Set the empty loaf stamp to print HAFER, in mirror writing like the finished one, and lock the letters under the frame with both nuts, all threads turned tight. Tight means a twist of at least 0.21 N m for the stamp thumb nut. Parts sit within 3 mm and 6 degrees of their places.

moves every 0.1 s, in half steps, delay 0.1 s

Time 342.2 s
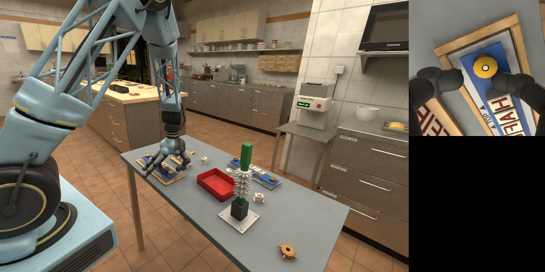C521 R462618439496600498405495469031t500472658i530625657m500526660r470625657e462454374

R503500466
R514502452
R508502449t500504499m500501501
R523500477t500506499
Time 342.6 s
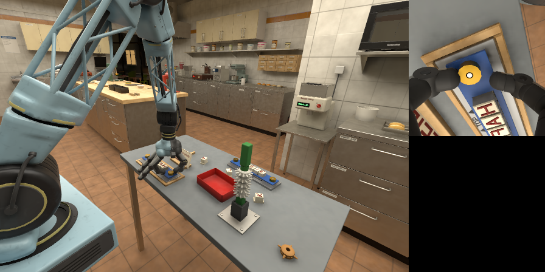C521 R460617434496600499405496468034t500468659i530625657m500525660r470625657e460451371

R542502506t500507498
R530502527t500504499
R499500533t500501500
R486498540t500499500m500498499
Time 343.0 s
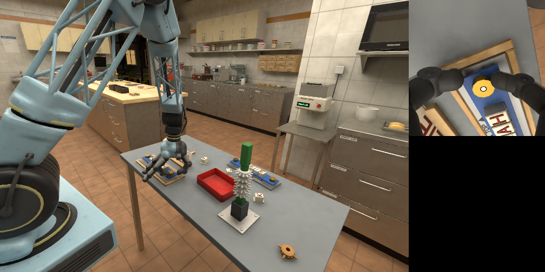C521 R466618433495600498405495469032t500473658i530625657m500528661r470625657e464453369

R492500540
R475500520m500496498
R453500496
R469498475
